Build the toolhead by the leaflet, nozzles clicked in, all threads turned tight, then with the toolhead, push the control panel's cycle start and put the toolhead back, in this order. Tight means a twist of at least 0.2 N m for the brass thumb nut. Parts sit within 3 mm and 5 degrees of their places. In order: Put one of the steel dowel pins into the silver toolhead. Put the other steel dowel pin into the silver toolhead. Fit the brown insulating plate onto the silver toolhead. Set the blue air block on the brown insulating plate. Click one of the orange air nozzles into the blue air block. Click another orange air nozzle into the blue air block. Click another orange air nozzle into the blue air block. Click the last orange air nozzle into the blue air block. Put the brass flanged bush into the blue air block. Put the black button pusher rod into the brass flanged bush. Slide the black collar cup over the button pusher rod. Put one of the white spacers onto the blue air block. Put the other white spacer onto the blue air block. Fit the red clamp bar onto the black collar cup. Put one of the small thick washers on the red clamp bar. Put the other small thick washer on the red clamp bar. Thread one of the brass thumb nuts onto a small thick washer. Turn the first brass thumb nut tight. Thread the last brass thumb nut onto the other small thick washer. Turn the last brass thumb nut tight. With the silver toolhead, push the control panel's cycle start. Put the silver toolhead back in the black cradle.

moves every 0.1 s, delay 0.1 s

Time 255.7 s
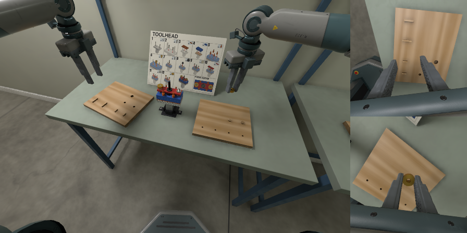C549 R562600377500600500597500525025e624531318 L413592383500600500527500596052e368531310 E502549

R428489498500489500500e449490527
R426494498500490500500e443493528
R426497498500491500500e442497526
R426498498501491500500e441500524
R427499498501491501500e440499521
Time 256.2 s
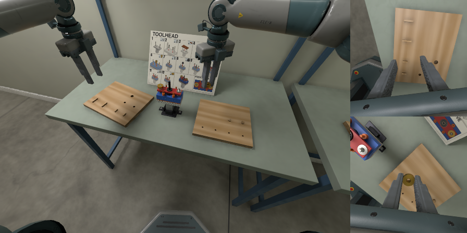C549 R533595376501600499592500540025e603527329 L413592382500600500527500596052e368531310 E502549

R433499498501492501500e443502518
R444500498500493501500e450503514
R460500498500495501500e464503509
R478500499
R491499499
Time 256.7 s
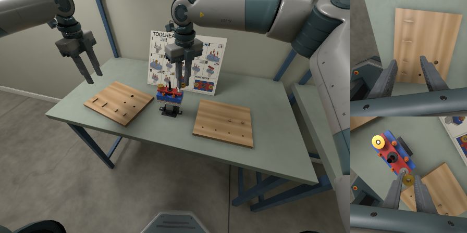C549 R508595375501600499587500549025e583526335 L413592382500600500527500596052e368531310 E502549

hold
hold
hold
R501502498
R501506498
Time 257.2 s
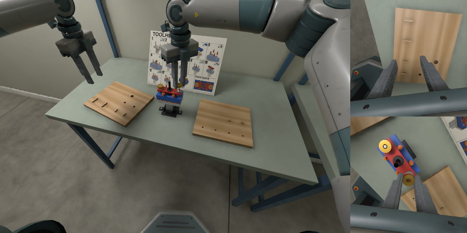C549 R505595375500600500586500550025e580526335 L413592382500600500527500596052e368531310 E502549

R501509498
R501509499501500500500
R501509499
R501509499
hold
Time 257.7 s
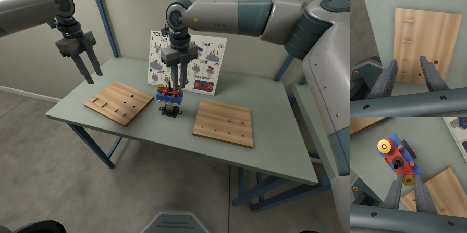C549 R505598375500600500586500550025e581528336 L413592382500600500527500596052e368531310 E502549

R500506499
hold
R500501499500500500500
hold
hold
R500501499500521500500
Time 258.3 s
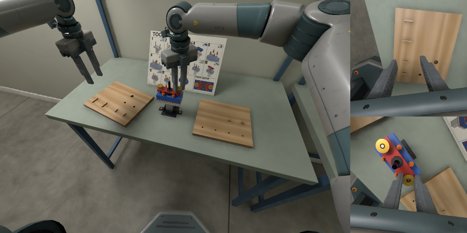C549 R505600376500600500586500550025e581529336 L413592382500600500527500596052e368531310 E502549

R500501499500543500500
R500501499500561500500
R500501499500568500500e495492499
R500501499500570500500
R500501498500571500500
